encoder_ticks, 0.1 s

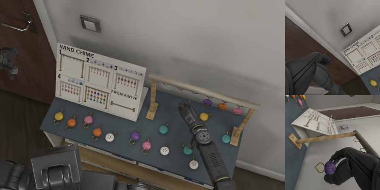R joints 4 80 -25 108 160 -3 -129, 536 -355 942, 74 -7 -66, 44 80 41, 34, tips 12 16 104, 21 63 105, 5 62 105, -8 35 47, -18 35 42. L joints -9 124 33 107 108 -66 36, 478 308 1237, 0 0 -100, -100 0 0, 81, tips 13 10 103, 18 -89 104, 3 -90 105, -11 -90 102, -24 -88 86. Torso joints 722. Base. Camera -169 -264 2455, 44 7 -90, 15 -99 0
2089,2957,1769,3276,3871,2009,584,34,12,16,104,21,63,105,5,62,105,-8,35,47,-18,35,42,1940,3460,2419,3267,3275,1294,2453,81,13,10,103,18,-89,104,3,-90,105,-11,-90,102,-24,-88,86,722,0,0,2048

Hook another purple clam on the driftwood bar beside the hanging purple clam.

1899,2865,2028,3337,3830,2028,489,19,14,31,101,19,54,103,5,56,103,-8,36,47,-18,35,42,1941,3459,2419,3267,3274,1294,2454,81,13,10,103,18,-89,104,3,-90,105,-11,-90,102,-24,-88,86,722,0,0,2048
